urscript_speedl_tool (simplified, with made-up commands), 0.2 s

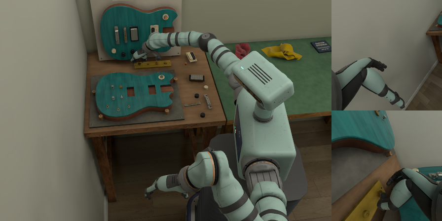R -129 1196 1364, -3 95 31, -98 3 -19, 14, tips 14 21 91, 14 58 92, 5 36 62. L 20 809 383, 0 100 0, 100 0 -6, 81, tips 13 10 103, 18 -89 104, 3 -90 105. Base. Camera 1223, 1 76 65, 100 -2 0

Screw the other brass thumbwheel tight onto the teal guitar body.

right: speedl(in_tool([-0.017, -0.004, 0.077, 0.00, 0.00, 0.00]), a=5)
right: rq_move(211)
right: set_thumb([0.000, 0.000, 0.000])
right: set_index([0.000, 0.000, 0.000])
right: set_middle([0.000, 0.000, 0.000])
left: speedl(in_tool([0.000, 0.000, 0.000, 0.00, 0.00, 0.00]), a=5)
left: rq_move(0)
left: set_thumb([0.000, 0.000, 0.000])
left: set_index([0.000, 0.000, 0.000])
left: set_middle([0.000, 0.000, 0.000])
set_base([0.000, 0.000, 0.00])
